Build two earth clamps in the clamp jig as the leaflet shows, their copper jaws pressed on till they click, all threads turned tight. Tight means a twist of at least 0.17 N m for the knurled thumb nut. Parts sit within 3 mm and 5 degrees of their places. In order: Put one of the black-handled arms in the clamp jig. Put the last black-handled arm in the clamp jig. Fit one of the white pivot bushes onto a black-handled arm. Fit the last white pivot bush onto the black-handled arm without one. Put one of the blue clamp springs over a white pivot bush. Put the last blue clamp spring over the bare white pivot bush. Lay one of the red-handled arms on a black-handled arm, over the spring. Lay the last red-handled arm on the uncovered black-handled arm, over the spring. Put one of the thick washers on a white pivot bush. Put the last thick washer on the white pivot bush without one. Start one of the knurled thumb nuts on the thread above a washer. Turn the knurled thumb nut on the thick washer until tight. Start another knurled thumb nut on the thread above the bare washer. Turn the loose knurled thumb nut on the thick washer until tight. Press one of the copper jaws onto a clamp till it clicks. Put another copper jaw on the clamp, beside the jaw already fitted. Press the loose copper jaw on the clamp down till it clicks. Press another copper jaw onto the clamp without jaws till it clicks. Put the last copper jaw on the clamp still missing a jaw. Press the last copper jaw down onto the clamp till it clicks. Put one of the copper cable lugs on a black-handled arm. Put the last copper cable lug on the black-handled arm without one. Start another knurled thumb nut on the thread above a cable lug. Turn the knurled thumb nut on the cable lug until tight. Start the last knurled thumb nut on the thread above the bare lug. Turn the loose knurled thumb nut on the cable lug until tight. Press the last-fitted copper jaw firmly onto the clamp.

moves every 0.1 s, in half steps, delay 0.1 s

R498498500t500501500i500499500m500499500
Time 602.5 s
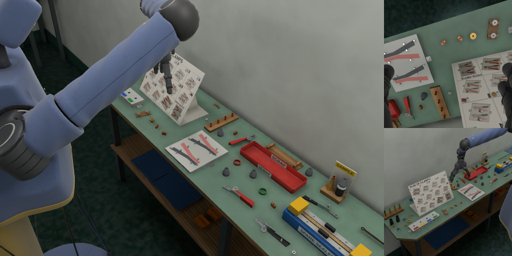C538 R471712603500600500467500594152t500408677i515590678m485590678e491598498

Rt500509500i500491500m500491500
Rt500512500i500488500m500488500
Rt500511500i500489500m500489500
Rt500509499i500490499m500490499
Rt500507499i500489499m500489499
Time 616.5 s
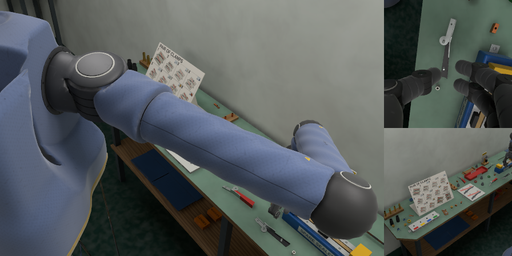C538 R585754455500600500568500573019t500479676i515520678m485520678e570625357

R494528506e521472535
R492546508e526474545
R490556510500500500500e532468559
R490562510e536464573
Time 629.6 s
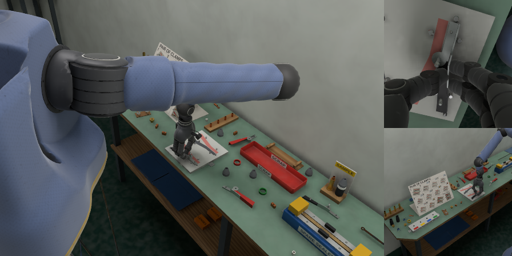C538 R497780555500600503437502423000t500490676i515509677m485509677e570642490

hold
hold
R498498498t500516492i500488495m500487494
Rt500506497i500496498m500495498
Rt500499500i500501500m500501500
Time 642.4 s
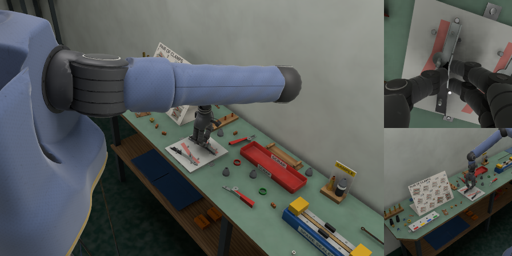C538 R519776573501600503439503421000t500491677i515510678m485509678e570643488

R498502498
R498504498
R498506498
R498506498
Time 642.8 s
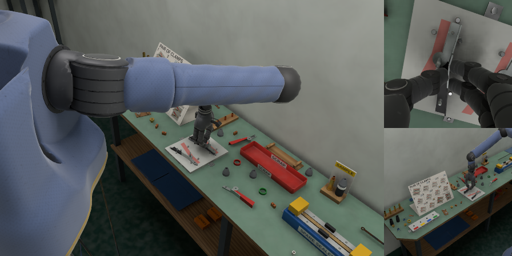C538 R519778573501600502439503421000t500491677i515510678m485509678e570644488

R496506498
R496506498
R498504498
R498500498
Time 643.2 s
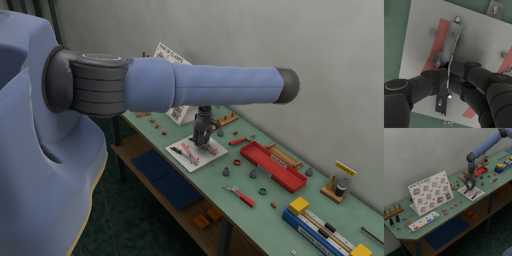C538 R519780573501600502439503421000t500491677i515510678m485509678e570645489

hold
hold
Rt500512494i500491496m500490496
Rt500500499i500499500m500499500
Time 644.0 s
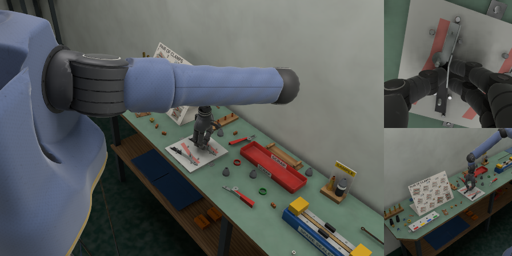C538 R519780573501600503439503421003t500487677i515512678m485512679e570645489

Ri500507500m500507500
Ri500504500
hold
hold
Rm500500499
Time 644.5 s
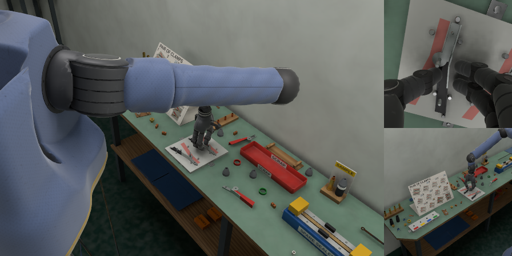C538 R519780573501600503439503421016t500480677i515519678m485518678e570645489

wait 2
R498486498
R498474498
R500454498e508476498
R502438490500504500500
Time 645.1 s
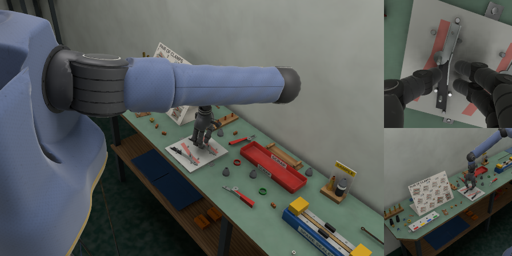C538 R519775572501600503439503421016t500480677i515519678m485519678e571642488

R517436469500512500500
R532450445498522500500t500499499i500502500m500502500
R545470422498530500500
R553488408500536502500t500499500
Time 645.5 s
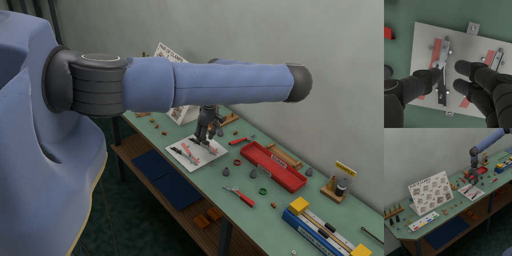C538 R526765561502600502428503431018t500479676i515520678m485520678e578636476

R561494398500540502500
R564494392498542502500
R566494388498544502500e530468385
R566494388500544502500e524464383
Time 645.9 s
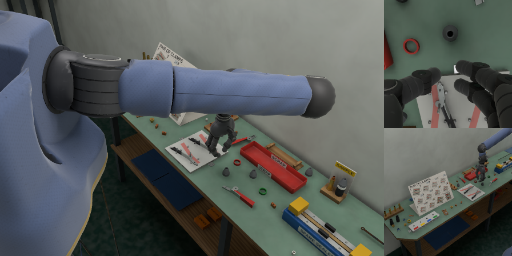C538 R540764538501600502409501458020t500478677i515520678m485520678e585631450

R566494388500544500500e518466383
R566494388498544500500
R566494390498544502500
R566494390500544502500
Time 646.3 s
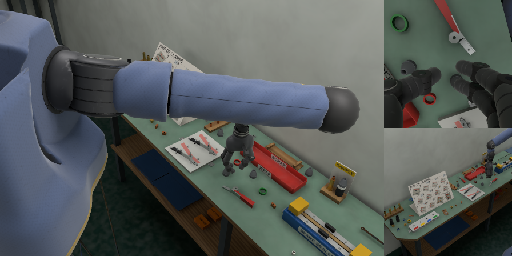C538 R556764513500600501400500491020t500478677i515520678m485520678e588623425

R566494390500544500500
R566494388500544500500
R566494388500544500500
R566492390500542500500
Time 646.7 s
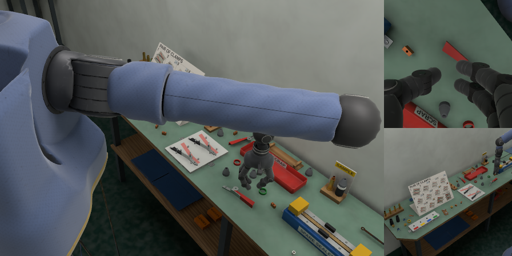C538 R571763489501600501403500525020t500479677i515520678m485520678e587612401

R566492388498542502500e481460413
R566494388498544502500
R566494390500544500500
R564494390500544500500
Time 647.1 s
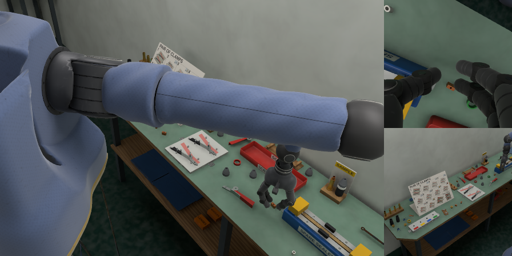C538 R585762467500600500415499552020t500479677i515520678m485520678e583605387

R562494394500542500500e476470439
R559492402500538498500e476478445
R547494418500532498500
R536496435498524500500
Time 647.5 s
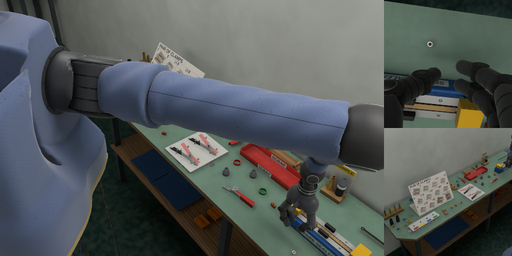C538 R600761443500600501437500577020t500479677i515520678m485520678e576596370

R525494459498516500500
R513496478500510500500
R504498490
hold
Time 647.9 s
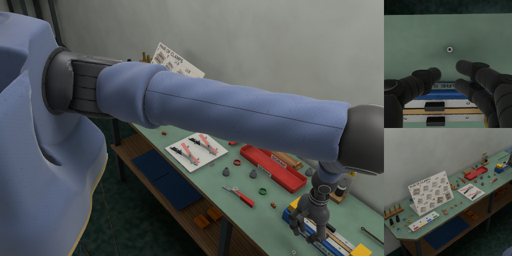C538 R604761436499600500444499583020t500479677i515520678m485520678e575594367

R498496500
hold
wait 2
R494508498
R492520498
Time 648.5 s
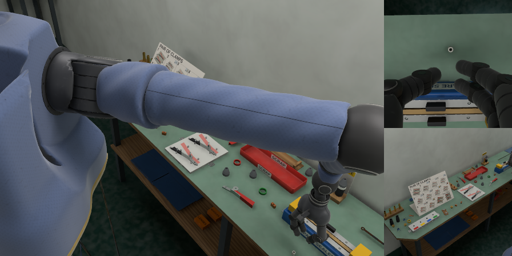C538 R604762436499600500444500583020t500479677i515520678m485520678e575594368

R490536498500502498500
R486550496
R484558497
R484558497e519534541
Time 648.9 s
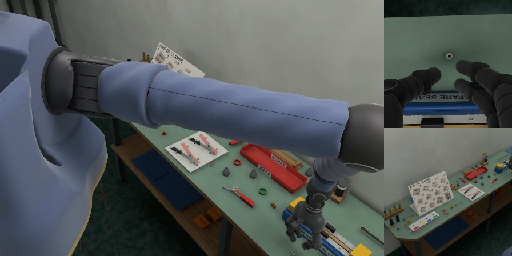C538 R601773436500600500444500583020t500479677i515520678m485520678e578598374

R488550498e517530537
R494536498500500498500e513524530
R496522498
R498514498
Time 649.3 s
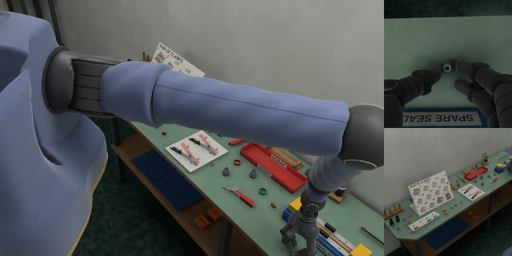C538 R600782435500600500444501583020t500479677i515520678m485520678e581603379

R498508500
R498504500
hold
R498500498
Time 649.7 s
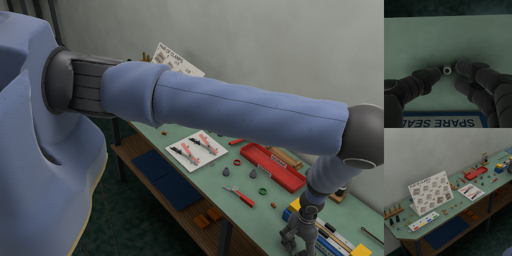C538 R600784436501600500444501583019t500479677i515520678m485520678e581604381

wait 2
Ri500499500
R500502496t500504500i500496500m500497500
Rt500505500m500496500
Rt500505500i500496500m500496500
Rt500505500i500496500m500496500
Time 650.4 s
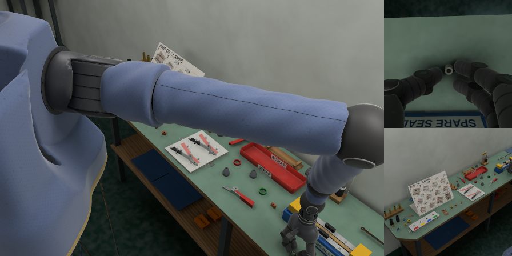C538 R600784435501600499444501583013t500482677i515517678m485517678e581603381

Rt500505500i500496500m500496500
Rt500505500i500496500m500496500
Rt500506500i500496500m500496500
Ri500495500m500496500
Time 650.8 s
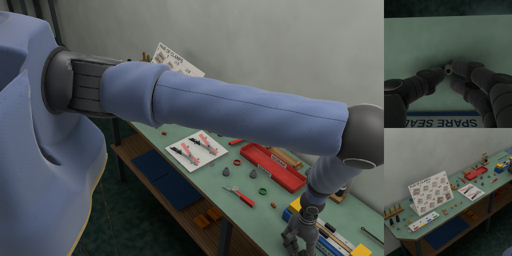C538 R601784435501600499444501583006t500485677i515514678m485513678e581603380

Rt500501499i500501500m500496500
Rm500495500
Rt500504499i500498499m500500499
R496502502t500507498i500495499m500499499
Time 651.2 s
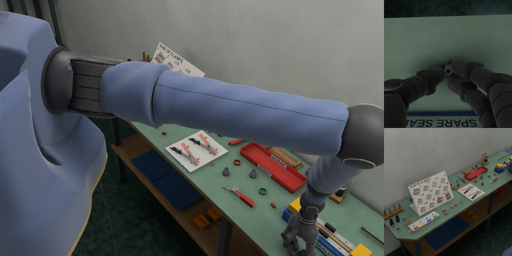C538 R601784435501600499444501583004t500485677i515513678m485508678e581604381

hold
hold
hold
R496492500
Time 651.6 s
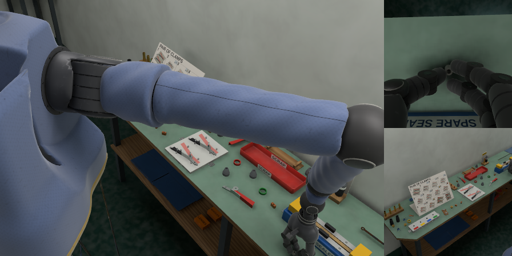C538 R600784435501600499444501583002t500486677i515512678m485509677e581604381

R496480502
R494458504
R486442512t500503499m500501500
R469450529500504500500
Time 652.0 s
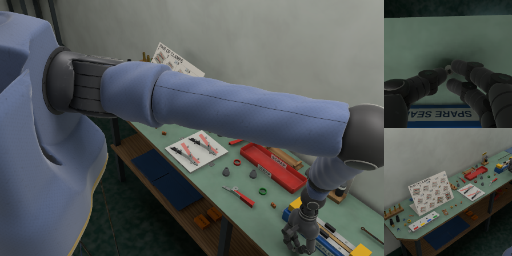C538 R599776437501600500444501583001t500487676i515513679m485509677e579600376

R454468554500506500500
R441482576500506502500e511526524
R431488590500508502500e517532541
R423490599500510500500e522534555
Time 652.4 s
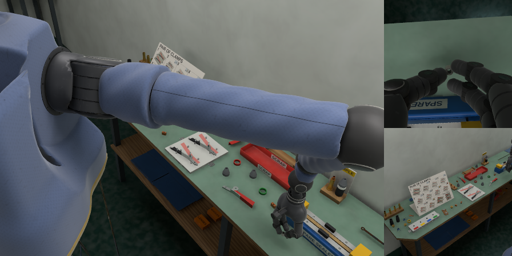C538 R587771452500600500449500586002t500487677i515513679m485509677e581603379

R417490599502510500500
R415488601502510500500
R417486599500510502500
R417488601500508502500
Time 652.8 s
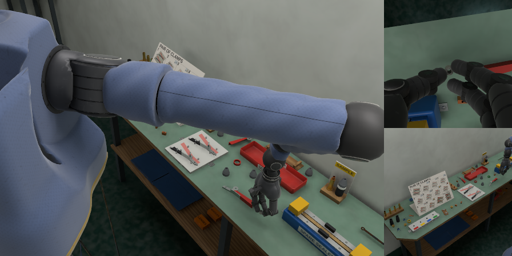C538 R569769474500600500456500590002t500487677i515513679m485510677e585610394

R417488601502508500500
R419488599502510500500
R417488601502510502500
R415488601500510502500
